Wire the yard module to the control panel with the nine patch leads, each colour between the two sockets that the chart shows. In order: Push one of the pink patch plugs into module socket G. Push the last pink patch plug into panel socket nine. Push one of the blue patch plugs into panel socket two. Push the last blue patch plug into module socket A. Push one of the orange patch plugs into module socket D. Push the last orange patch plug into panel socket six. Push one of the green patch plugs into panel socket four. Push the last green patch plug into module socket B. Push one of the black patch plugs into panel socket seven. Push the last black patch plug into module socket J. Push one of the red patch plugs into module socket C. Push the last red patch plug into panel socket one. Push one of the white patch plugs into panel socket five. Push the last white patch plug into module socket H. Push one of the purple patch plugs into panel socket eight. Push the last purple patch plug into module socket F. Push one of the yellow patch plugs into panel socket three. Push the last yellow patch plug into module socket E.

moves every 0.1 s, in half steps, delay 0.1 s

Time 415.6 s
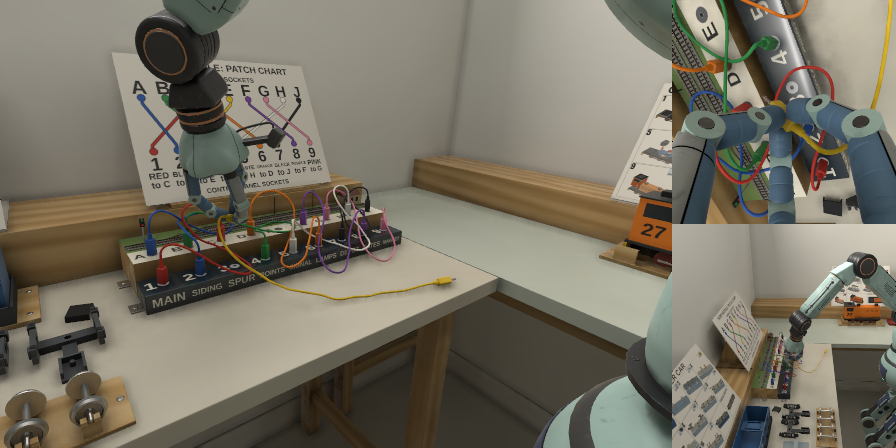C519 R460549397510594532466534412005t500493643i511504645m488504644e514437343

R503496505487522520500
R503496505485524520500
R503496505485526520500
R503496505484526522500
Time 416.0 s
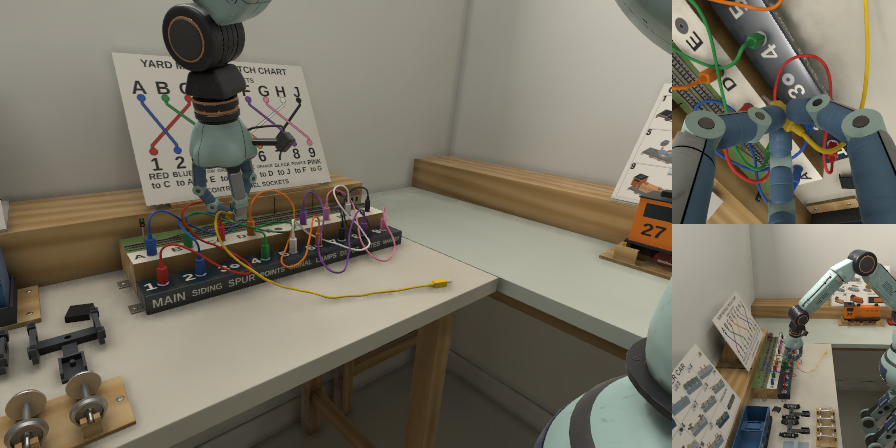C519 R460548398501598521446518418005t500493643i511504645m488504644e518435345

R503496505484524522500
R503496505484524522500
R503498505486526522500
R503498505486526522500
